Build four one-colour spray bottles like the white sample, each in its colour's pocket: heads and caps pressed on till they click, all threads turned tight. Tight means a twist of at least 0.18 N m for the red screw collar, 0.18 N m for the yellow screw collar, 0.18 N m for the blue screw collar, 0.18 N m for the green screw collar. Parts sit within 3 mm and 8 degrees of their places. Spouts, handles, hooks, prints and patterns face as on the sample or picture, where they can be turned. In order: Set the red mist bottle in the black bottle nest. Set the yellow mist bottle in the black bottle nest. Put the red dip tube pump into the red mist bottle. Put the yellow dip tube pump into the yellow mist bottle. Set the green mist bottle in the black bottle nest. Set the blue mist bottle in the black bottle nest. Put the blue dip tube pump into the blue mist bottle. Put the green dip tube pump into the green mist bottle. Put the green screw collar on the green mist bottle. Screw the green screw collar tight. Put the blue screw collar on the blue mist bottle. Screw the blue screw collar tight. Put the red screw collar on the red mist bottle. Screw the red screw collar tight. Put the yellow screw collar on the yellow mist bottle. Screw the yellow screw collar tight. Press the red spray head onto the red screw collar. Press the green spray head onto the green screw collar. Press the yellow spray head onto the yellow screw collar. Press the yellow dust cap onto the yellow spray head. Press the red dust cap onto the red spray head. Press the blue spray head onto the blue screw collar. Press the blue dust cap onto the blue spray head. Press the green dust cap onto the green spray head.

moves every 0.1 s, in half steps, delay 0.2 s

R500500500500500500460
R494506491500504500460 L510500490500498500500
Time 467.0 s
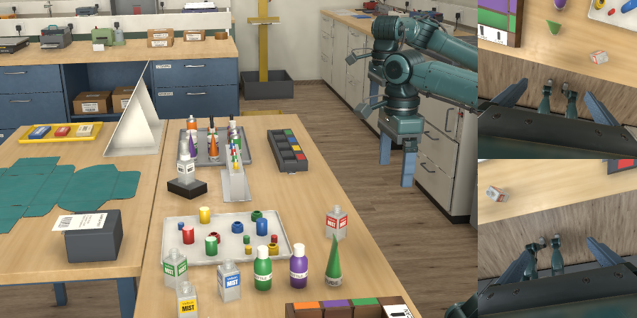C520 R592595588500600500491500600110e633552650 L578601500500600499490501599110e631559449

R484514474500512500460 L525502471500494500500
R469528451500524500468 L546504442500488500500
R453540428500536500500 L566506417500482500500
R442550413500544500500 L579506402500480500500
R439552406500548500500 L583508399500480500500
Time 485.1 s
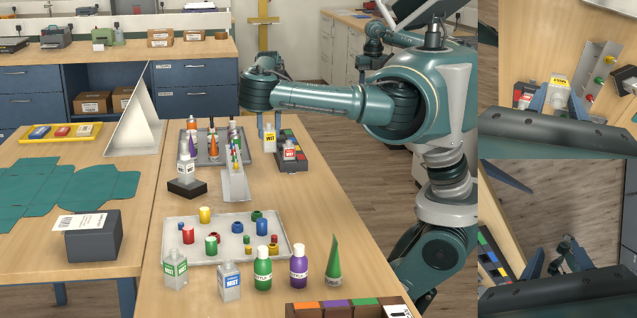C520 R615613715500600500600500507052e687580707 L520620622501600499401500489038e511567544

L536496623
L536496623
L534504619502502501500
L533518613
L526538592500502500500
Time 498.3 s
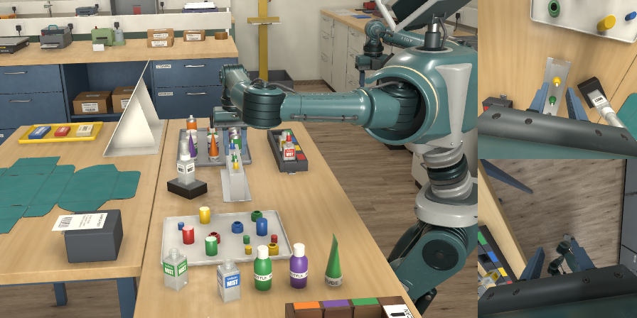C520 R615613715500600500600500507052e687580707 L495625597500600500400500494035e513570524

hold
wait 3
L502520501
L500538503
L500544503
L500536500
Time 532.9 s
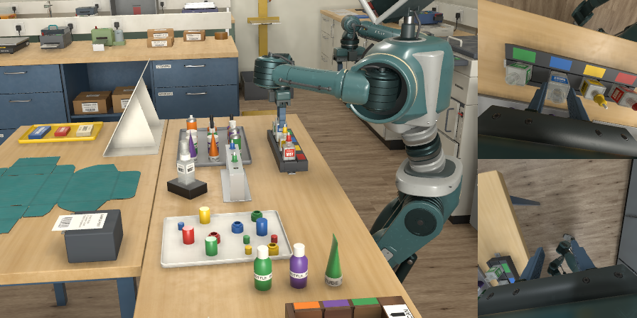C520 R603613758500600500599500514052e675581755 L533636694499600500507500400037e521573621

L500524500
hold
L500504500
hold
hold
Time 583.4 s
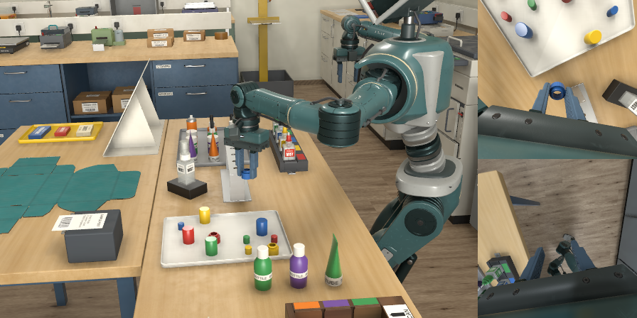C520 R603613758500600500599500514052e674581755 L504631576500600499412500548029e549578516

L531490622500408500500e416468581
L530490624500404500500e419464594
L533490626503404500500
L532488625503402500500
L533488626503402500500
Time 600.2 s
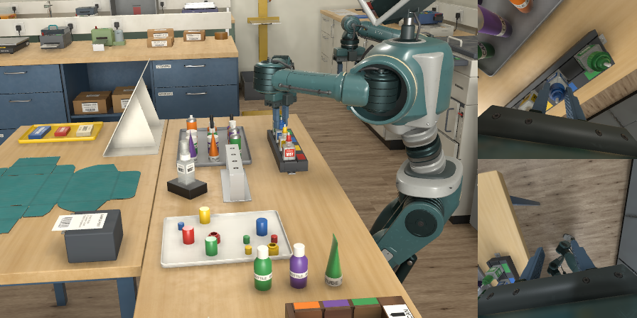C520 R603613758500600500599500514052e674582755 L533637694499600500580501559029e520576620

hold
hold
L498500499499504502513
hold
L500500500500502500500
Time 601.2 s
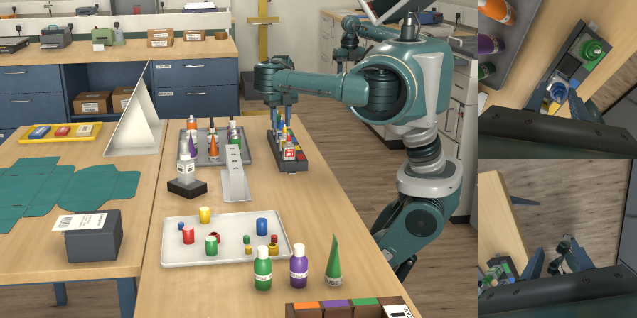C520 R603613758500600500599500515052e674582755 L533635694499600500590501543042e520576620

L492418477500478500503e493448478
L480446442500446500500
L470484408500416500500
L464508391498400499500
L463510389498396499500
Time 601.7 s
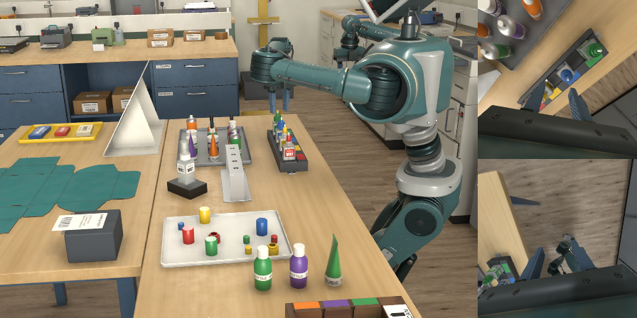C520 R603613758500600500599500514052e674581755 L530621685499600500575501566045e518567614

L465512390498394499500
L465512390500394500500
L465512390500396500500
L463510389498396499500e507498385
L464510391498396499500e516500391
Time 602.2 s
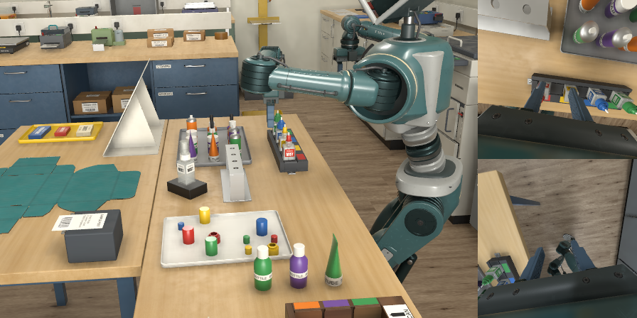C520 R603613758500600500599500514052e675581755 L521624656499600500491500600045e512567585

L464510391500396500500e525502388
L465512390500396500500
L465510390498396499500
L465510390498396499500
L464510391500396500500
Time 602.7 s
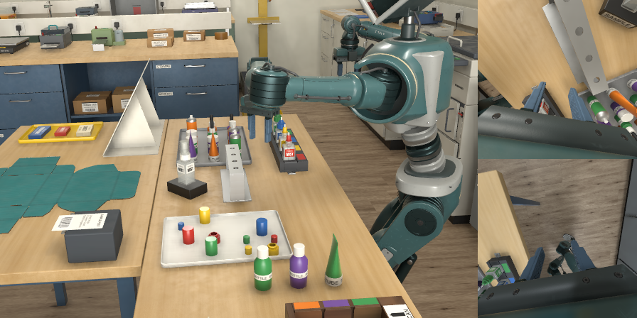C520 R603613758500600500599500514052e675581755 L512627627500600501414499551045e517568555

L462510390500394500500
L463510389498396499500
L463510389498396499500
L466510393499398502500
L464510391499396502500
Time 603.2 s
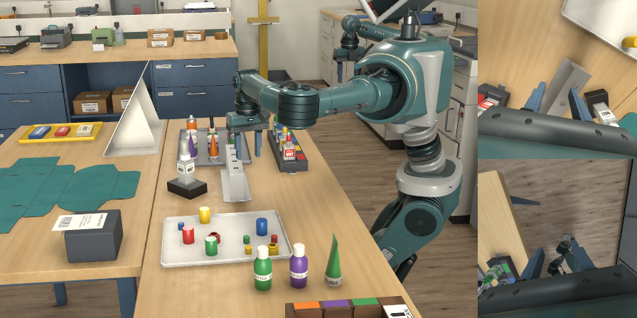C520 R603613758500600500599500514052e675581755 L503630595500600501413500451045e535575527

L465512390498396499500
L465510390498396499500
L463510389500396500500
L462510390500396500500
L464510391500396500500
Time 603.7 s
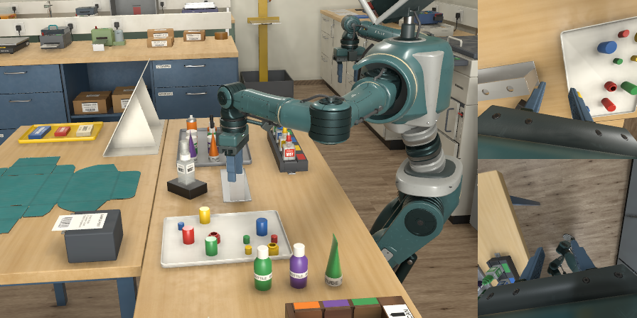C520 R603613758500600500599500514052e675581755 L495632569500600500479500402045e547578518

L466510393497398500500
L466512393499398502500e520508492
L469520402500408500500e512508496
L473530417500422500500e504504501
L481540450499452502500e498500503
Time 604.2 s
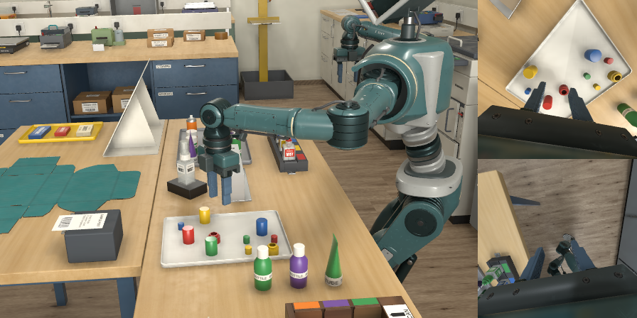C520 R603613758500600500599500515052e674581755 L486635540500600501567500426045e555579513

L492544477497478500500e495500504
L499530494e495500504
L500512500500500500500e498500503
Le502500501
hold
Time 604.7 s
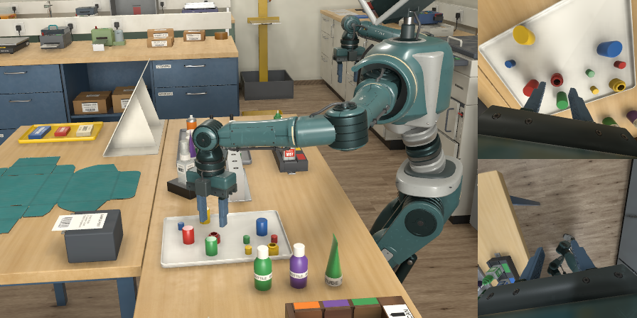C520 R603613758500600500599500514052e674581755 L483644531500600500586500449045e555580513

hold
hold
hold
L500512500500510500500
L502526501500520500500
L500542503500524500500
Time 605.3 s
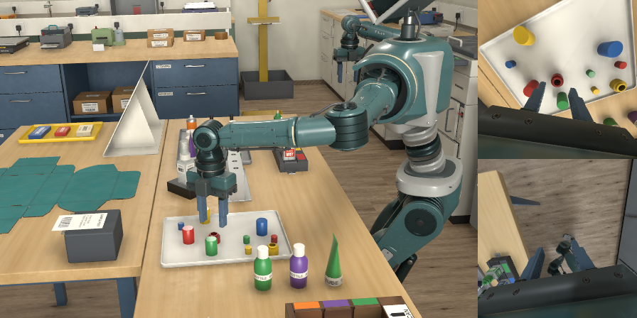C520 R603613758500600500599500515052e674581755 L483644531500600500586500449045e555580513

L499550502500522500500
L500546500
L500532500
L500516500
hold
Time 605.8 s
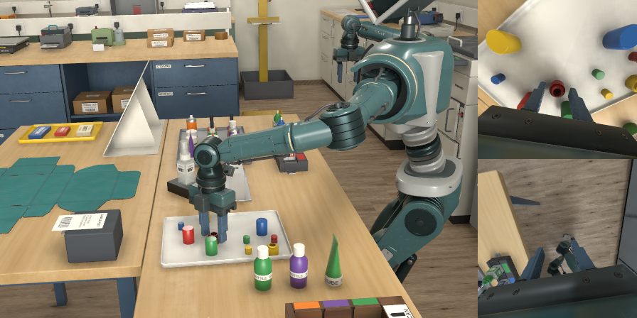C520 R603613758500600500599500514052e674581755 L483656531500600500576500435045e553580514

hold
L500498500500500500460
L500500500500500500460
L500500500500500500460
L500500500500500500466
hold
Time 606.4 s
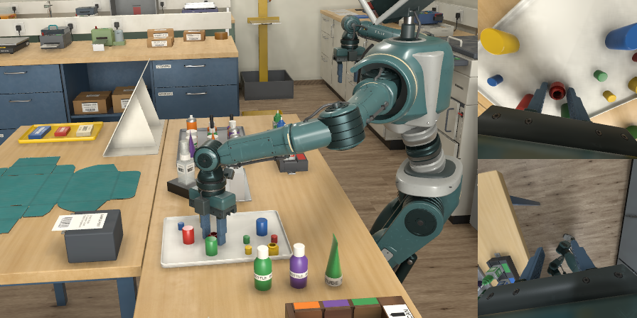C520 R603613758500600500599500514052e674581755 L483656531500600500576500436034e553580515

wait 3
L500496500
L502476501
L502450504
L509424519
L519412543
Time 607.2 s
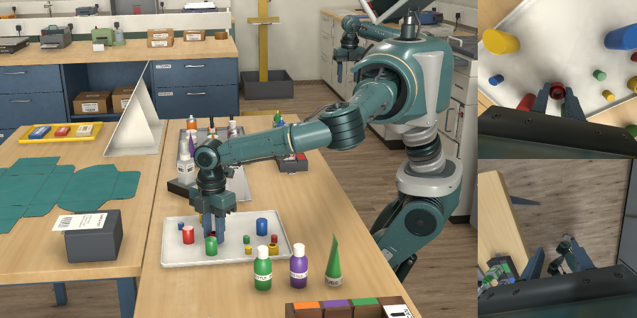C520 R603613758500600500599500515052e674581755 L483653531500600500576500436029e554580514

L534424573
L546450598
L551470615500502500500
L555480620
L557486621
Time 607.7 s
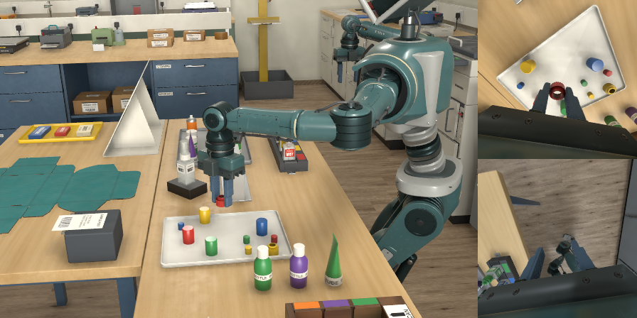C520 R603613758500600500599500514052e674581755 L489636545500600500576500436029e557579513

L557488624
L556486622
Re499500502 L556484622e438482539
L557484621e433476550
L555484620501502498500e425470565
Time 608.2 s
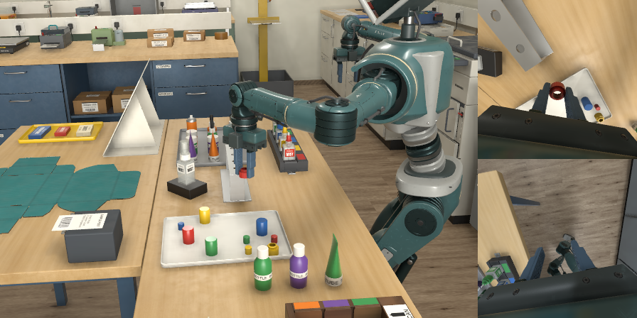C520 R603613758500600500599500514052e674581755 L503631577499600499576500435029e548578517

L555486620
L557484621
L557486621
L557486621
L555484620e442464623
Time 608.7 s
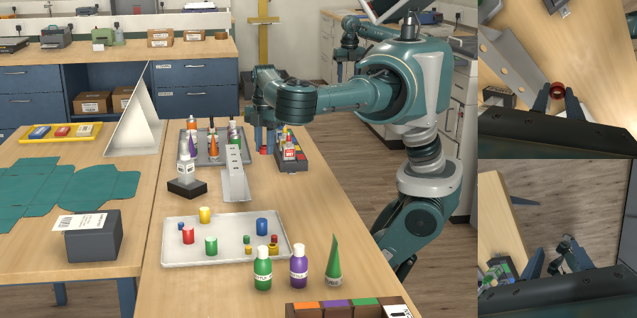C520 R603613758500600500599500515052e674582755 L517627608499600499575500434029e529571535

L555484620
L552484617
L550490609
L536512577
L521536544501502498500
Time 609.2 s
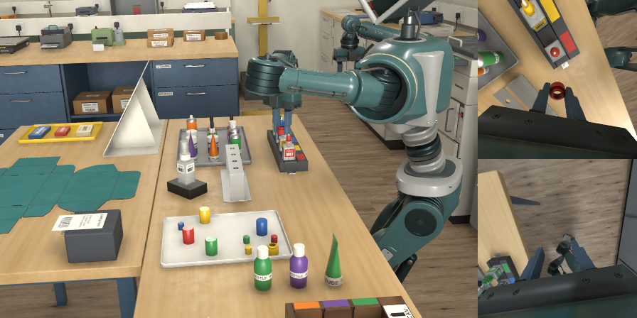C520 R603613758500600500599500514052e674582755 L531623640499600499575500434029e514563568

L506546516
L499540504
L500524500
hold
hold
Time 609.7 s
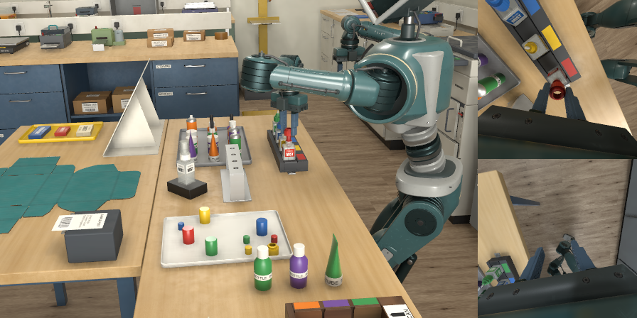C520 R603613758500600500599500515052e674582755 L536631651500600499575500434029e512566582

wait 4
L499502502
L499504502
L502510501
L502516501
L500518500
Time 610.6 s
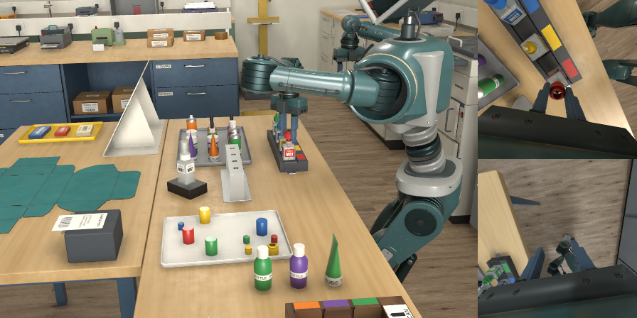C520 R603613758500600500599500514052e674582755 L536632652500600499575500434029e512567582

L500516500
L500510500
hold
hold
hold
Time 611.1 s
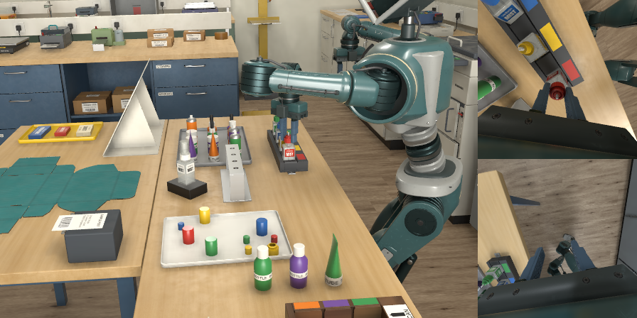C520 R603613758500600500599500514052e674582755 L536635652500600499575500434029e512568583

L500500500500518500500
L500500500500542500500
L500500500500574500500e500494497
L500500500500596500500
L500500500502610501500
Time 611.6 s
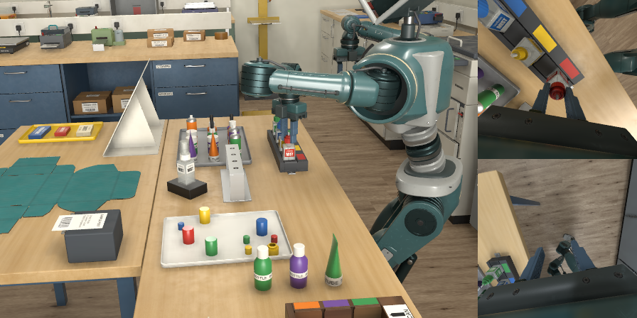C520 R603613758500600500599500515052e674582755 L537635652500600499560500420029e511569583

L500500500502614501500
L498500499500614500500
L500500500500616500500
L500500500500616500500e500500500
L500500500500616500500
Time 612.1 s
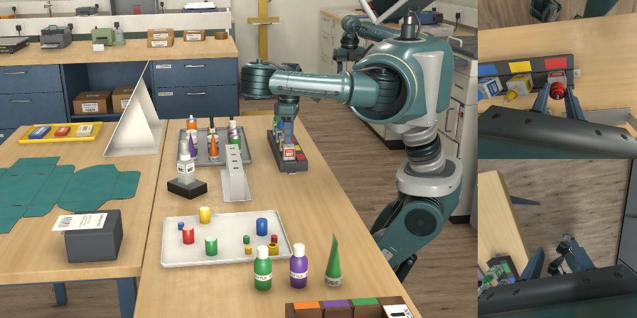C520 R603613758500600500599500515052e674582755 L537636652500600500465499406029e511570582

L500500500500616500500
L500500500500616500500
L500502500500616500500
L500502500500616500500e500500503
L498500499500616500500
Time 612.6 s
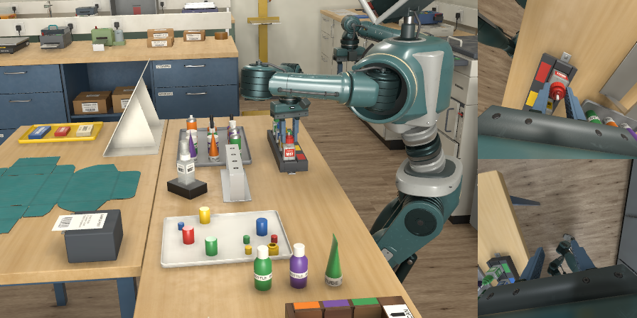C520 R603613758500600500599500515052e674582755 L537636652500600499401500483029e511571582

L498500499500616500500
L500500500500614500500
L500500500500614500500
L499502502500616500500e500498503
L499502502500616500500
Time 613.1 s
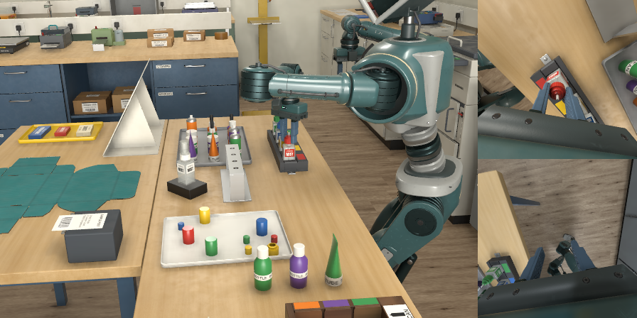C520 R603613758500600500599500515052e674582755 L537636652500600499435500576029e511572582

L500502500500616500500
L500502500500616500500
L500502500500616500500
L500502500500616500500e500498500
L498502499500616500500
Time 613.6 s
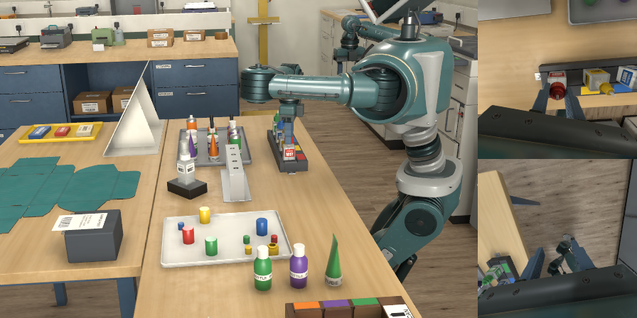C520 R603613758500600500599500514052e674582755 L537636652500600499533501594029e511572582

L500502500500616500500
L500502500500614500500
L500502500500608500500
L499502502500586500500e500498503
L497502500500560500510
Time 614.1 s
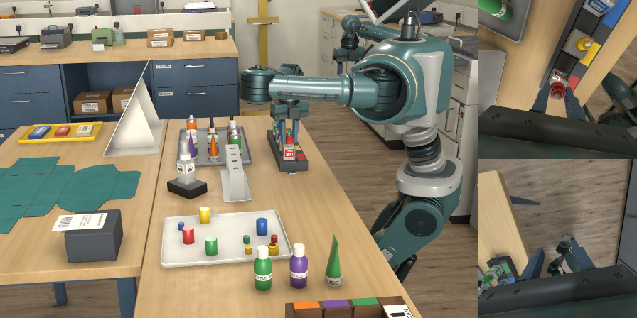C520 R603613758500600500599500515052e674582755 L537636652499600499598501520029e511573582

L498502499500532500509
hold
hold
L502498501500496500500
L499498502500480500500
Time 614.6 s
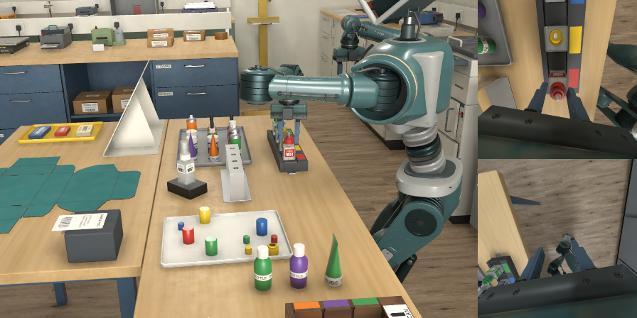C520 R603613758500600500599500515052e674582755 L536636651499600499598500482038e511573582

L499500502500458500500
L500500500500426500500
L500500500500402500500
L500500500500388500500e500496500
L500500500500384500500
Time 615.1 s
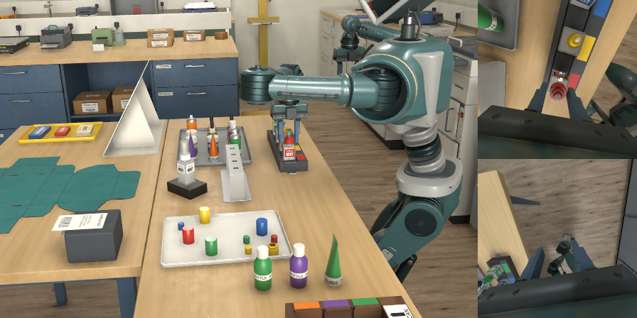C520 R603613758500600500599500515052e674582755 L536636652500600499598501521038e511573582

L500500500500384500500
L500500500500384500500
L500500500500382500500e500494497
L500500500500382500500
L500500500500382500500
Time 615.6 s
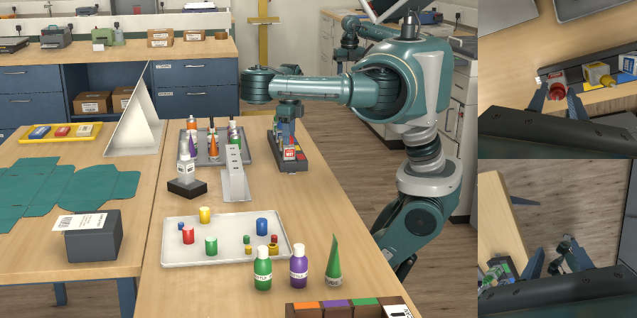C520 R603613758500600500599500515052e674582755 L536636652500600499531501595038e511573582

L500500500500384500500
L500500500500384500500e500494497
L500500500500384500500
L500500500500384500500
L501500498500384500500
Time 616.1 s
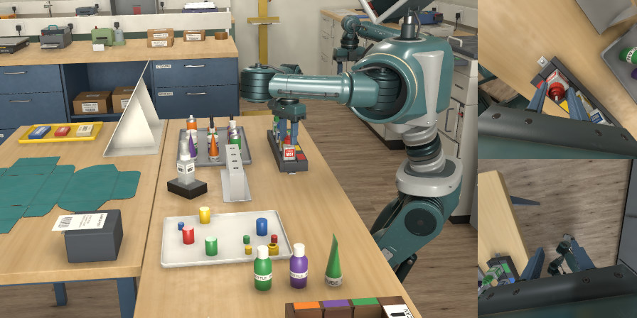C520 R603613758500600500599500515052e674581755 L536636652500600500432500574038e511572582

L500500500500382500500e500494497
L500500500500382500500
L500500500500382500500
L502500501500384500500
L500500500500384500500e502492504
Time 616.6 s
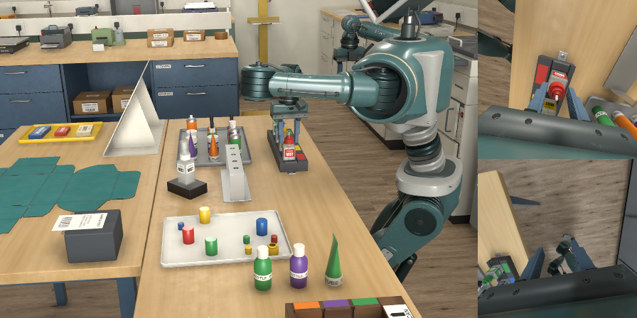C520 R603613758500600500599500515052e674581755 L536636652500600500403499477038e511571582

L500500500500382500500
L500500500500382500500
L500500500500382500500
L500500500498384499500
L500500500500384500500e500494500
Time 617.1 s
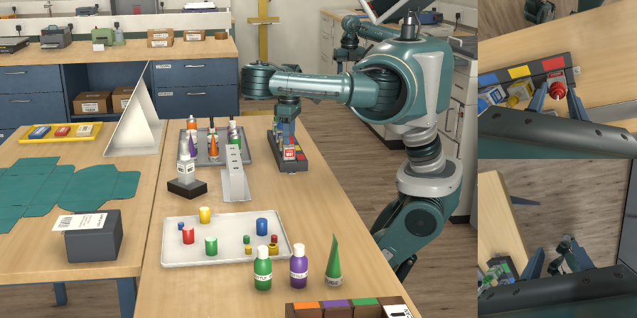C520 R603613758500600500599500515052e674582755 L536636652499600500472500404038e511570582

L500500500500384500500
L500500500500390500500
L500502500500412500500
L500500500500438500462
L500500500500468500500
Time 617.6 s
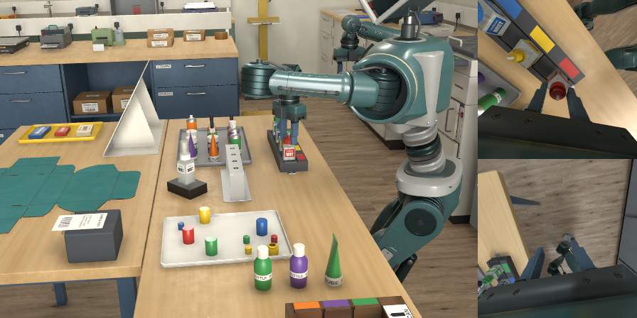C520 R603613758500600500599500515052e674582755 L536636652500600500567500425038e511570582

L500500500500488500500
hold
hold
hold
L500500500498522499500
L500500500498546499500e500496503
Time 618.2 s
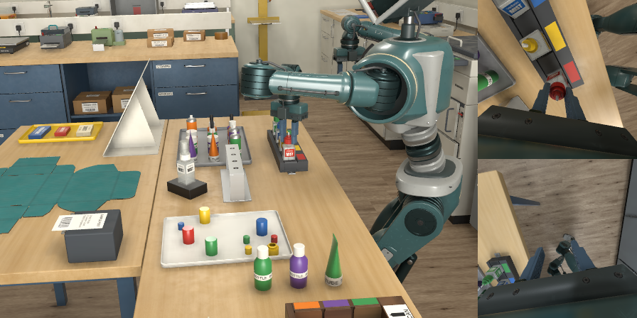C520 R603613758500600500599500515052e674582755 L536636652499600500581500441029e511570582

L500500500500574500500
L500500500502598501500
L500500500500612500500
L500500500500616500500e500500500
L500500500500616500500
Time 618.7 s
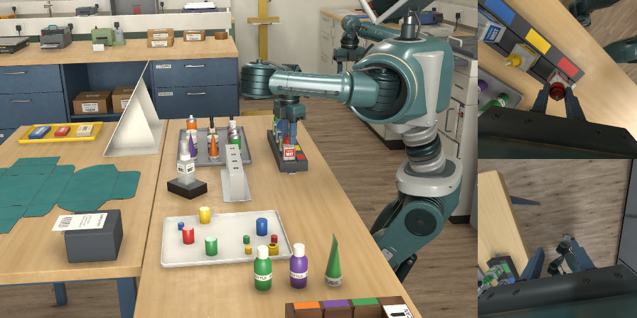C520 R603613758500600500599500515052e674582755 L536636652500600500543500410029e511570582

L500500500500616500500
L500502500500618500500
L498502499500618500500e500500500
L498500499502618501500
L498500499502618501500
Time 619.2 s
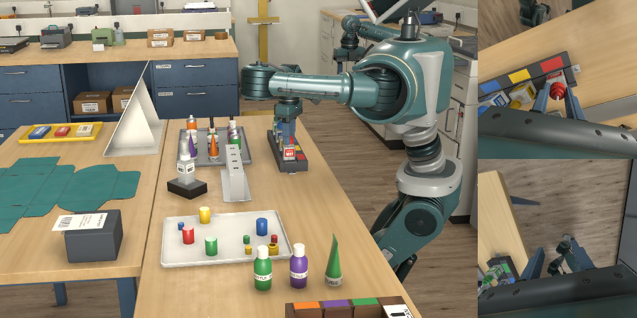C520 R603613758500600500599500515052e674582755 L537637652500600499443499418029e511571582

L500500500500618500500
L499500502500618500500
L500500500502616501500e500500500
L498500499502616501500
L500500500502618501500
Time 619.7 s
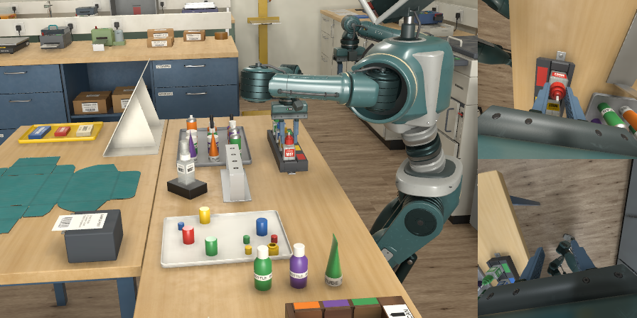C520 R603613758500600500599500515052e674582755 L537637652500600499400500510029e511572582

L499502502500618500500
L499500502500618500500e500500503
L499500502502616501500
L500500500502616501500
L500500500502616501500
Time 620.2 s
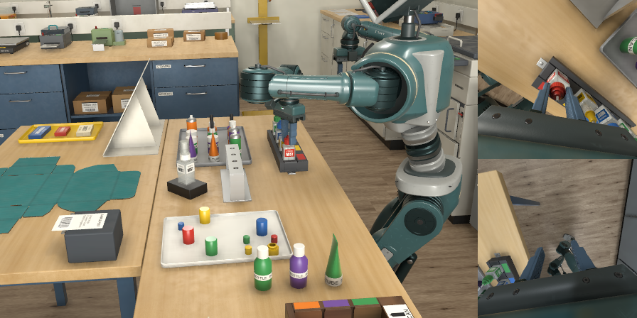C520 R603613757500600500599500515052e674581755 L537637652500600499460501591029e511573582

L499500502500618500500e500498503
L499500502500618500500
L499500502500618500500
L500500500503618500500
L500500500503616500500e501496498
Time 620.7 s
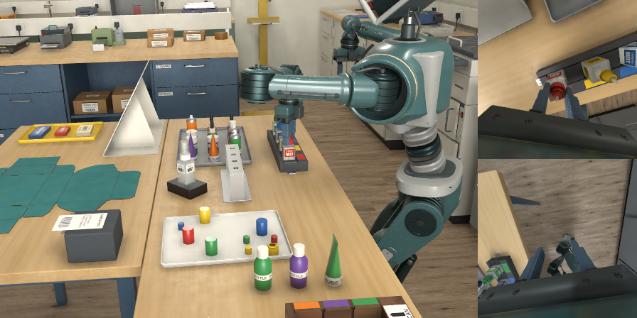C520 R603613758500600500599500515052e674582755 L536637652500600499559501581029e511573582

L500502500502610501500
L500500500500588500500
L500500500500562500510
L500500500500532500500
L500500500500512500500
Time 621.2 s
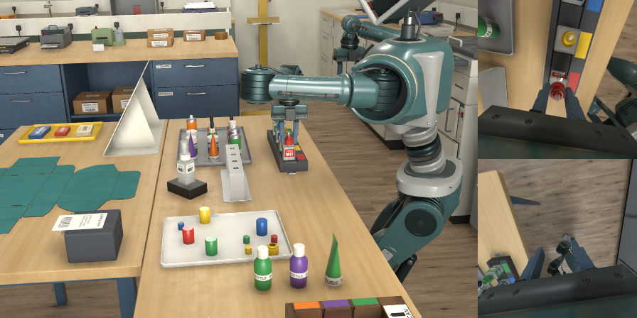C520 R603613758500600500599500515052e674582755 L536637652500600500600500496029e511573582

hold
L500500500500496500500
L500500500500482500500
L500500500500462500500
L500500500500434500500
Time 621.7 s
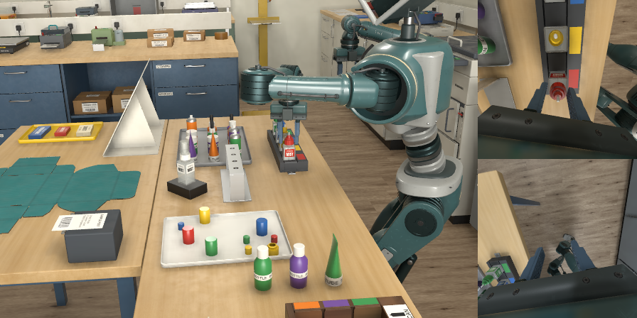C520 R603613758500600500599500515052e674582755 L536637652500600499598500482039e511573582

L500500500500410500500
L500500500500396500500e500494500
L500500500500392500500
L500500500500392500500
L500502500500392500500
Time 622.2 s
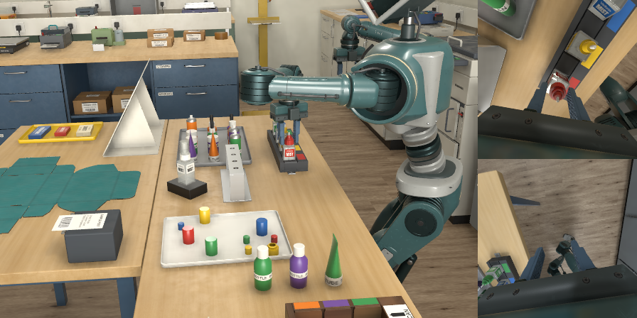C520 R603613758500600500599500514052e674582755 L536637652500600500590500544039e511573582

L500500500500390500500
L500500500498390499500e500496503
L500500500498394499500
L500500500500400500500
L500500500500420500500
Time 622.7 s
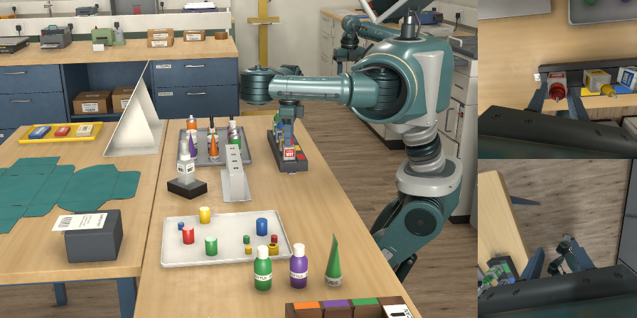C520 R603613758500600500599500514052e674582755 L536637652500600499504501600039e511573582

L500500500500444500461
L500500500500470500500
hold
hold
L500500500500504500500
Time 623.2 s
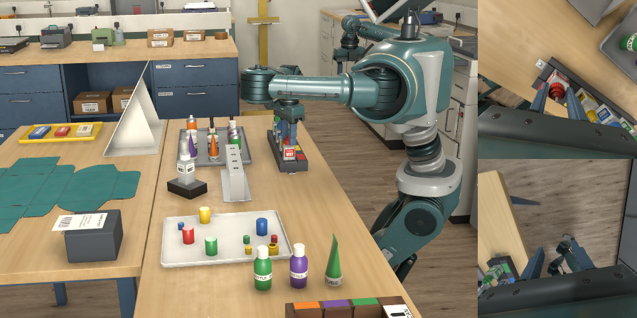C520 R603613758500600500599500515052e674582755 L536637652500600499453500588030e511573582

L500500500500518500500
L500500500500538500500e500496500
L500500500500564500500
L500500500500588500500
L500500500500600500500
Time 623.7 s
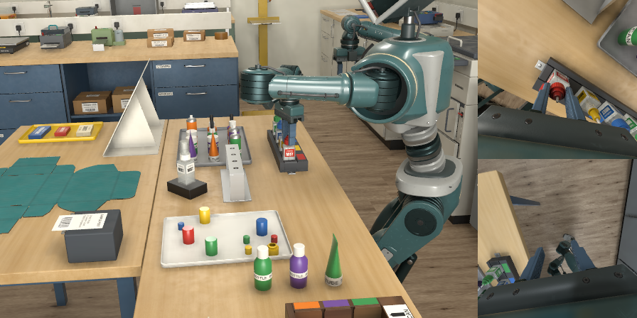C520 R603613758500600500599500515052e674581755 L536637652500600500464500593029e511573582

L500500500500606500500e500496500
L500500500500606500500
L500500500500606500500
L500500500500604500500
L500500500500600500500
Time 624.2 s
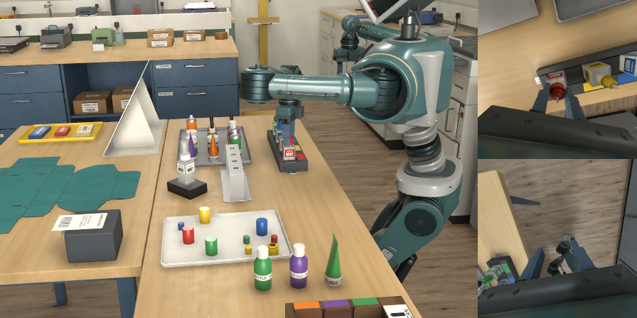C520 R603613758500600500599500515052e674582755 L536637652500600500549500587029e511573582

L500500500500580500500
L500500500502556501500
L498500499500530500500
L498500499500512500500
hold
